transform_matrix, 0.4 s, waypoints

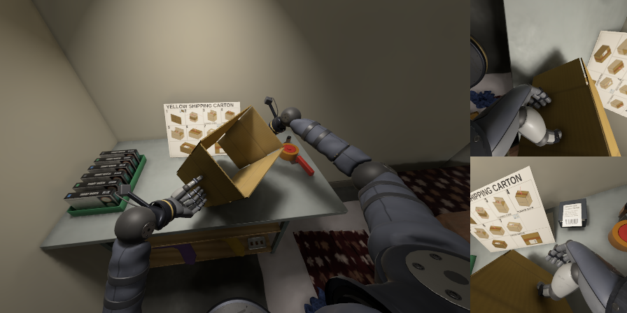R 668 -277 964, 5 80 -59, 77 -41 -49, 49, tips 16 16 124, 21 79 126, 4 80 125, -13 80 121, -27 82 109. L 482 -20 976, 57 -82 0, -20 -14 97, 61, tips 15 -9 124, 21 -84 126, 5 -85 125, -12 -85 121, -27 -87 109. Base. Head -19 41. Camera 130 -27 1397, 71 -24 -66, -33 -95 0
right matrix: 0.636 0.770 0.052 0.668 0.431 -0.410 0.803 -0.277 0.640 -0.489 -0.593 0.964; gripper: 0.049; thumb: 0.016 0.016 0.124; index: 0.021 0.079 0.126; middle: 0.004 0.080 0.125; ring: -0.013 0.080 0.121; little: -0.027 0.082 0.109
left matrix: 0.799 -0.202 0.566 0.482 0.548 -0.144 -0.824 -0.020 0.248 0.969 -0.005 0.976; gripper: 0.061; thumb: 0.015 -0.009 0.124; index: 0.021 -0.084 0.126; middle: 0.005 -0.085 0.125; ring: -0.012 -0.085 0.121; little: -0.027 -0.087 0.109
base: 0.000 0.000 0.000
head: -0.332 0.722

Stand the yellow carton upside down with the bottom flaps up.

right matrix: 0.634 0.772 0.046 0.662 0.435 -0.405 0.804 -0.267 0.640 -0.490 -0.593 0.953; gripper: 0.066; thumb: 0.014 -0.001 0.124; index: 0.021 0.080 0.126; ring: -0.013 0.079 0.121; little: -0.027 0.082 0.110
left matrix: 0.829 0.041 0.558 0.480 0.557 0.038 -0.830 -0.019 -0.056 0.998 0.008 0.967; gripper: 0.058; thumb: 0.016 -0.011 0.125; middle: 0.003 -0.083 0.126
